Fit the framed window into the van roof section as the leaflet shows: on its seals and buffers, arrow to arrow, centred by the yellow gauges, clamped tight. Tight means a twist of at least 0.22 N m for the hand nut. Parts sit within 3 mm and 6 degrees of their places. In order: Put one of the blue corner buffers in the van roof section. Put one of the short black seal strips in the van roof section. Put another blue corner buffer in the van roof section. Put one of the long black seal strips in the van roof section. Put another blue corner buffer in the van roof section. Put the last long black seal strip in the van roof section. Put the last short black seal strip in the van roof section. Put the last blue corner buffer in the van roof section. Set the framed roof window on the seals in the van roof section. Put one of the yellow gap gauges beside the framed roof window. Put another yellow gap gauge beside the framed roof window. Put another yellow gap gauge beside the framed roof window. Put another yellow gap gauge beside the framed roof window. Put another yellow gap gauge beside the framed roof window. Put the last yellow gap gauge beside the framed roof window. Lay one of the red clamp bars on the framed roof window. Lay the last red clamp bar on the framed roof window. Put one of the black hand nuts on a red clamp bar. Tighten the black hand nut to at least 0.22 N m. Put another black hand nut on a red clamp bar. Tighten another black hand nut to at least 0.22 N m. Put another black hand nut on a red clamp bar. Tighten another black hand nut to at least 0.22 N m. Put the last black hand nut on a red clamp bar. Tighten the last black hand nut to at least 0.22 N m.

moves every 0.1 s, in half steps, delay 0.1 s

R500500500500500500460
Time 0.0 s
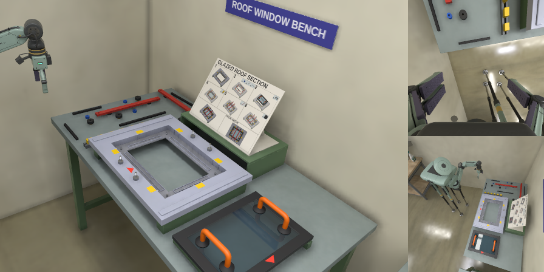C532 R340668602500600500549500413120e267641562

R501494502500500500460
R504484507500502500460e512504511
R512490519500504500460e522512522
R520510536500508500460e527512525
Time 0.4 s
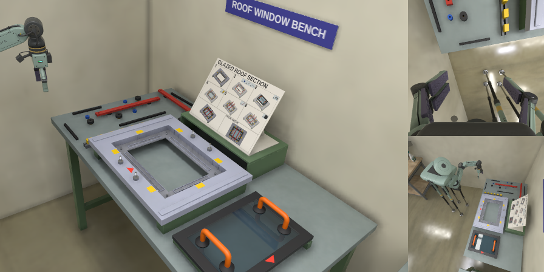C532 R341666604500600500547500412098e269642565

R529532552500510500460
R534548564500512500460
R539558569500514500460
R541562569502514500500e544518529
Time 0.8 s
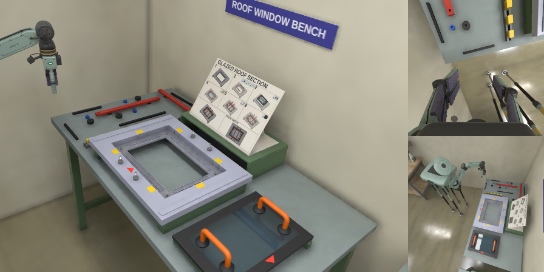C532 R349676617500600499539499408062e278648573

R539564569502514500500e543514525
R538562567502514499500e545522527
R538564567502514499500
R538564567502514500500
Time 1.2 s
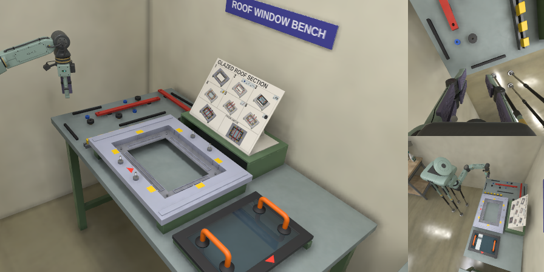C532 R357690632500600499529499404040e289653579

R536564564502512500500
R537566562502512499500
R532564557504512499500
R528556548504510499500e542522512
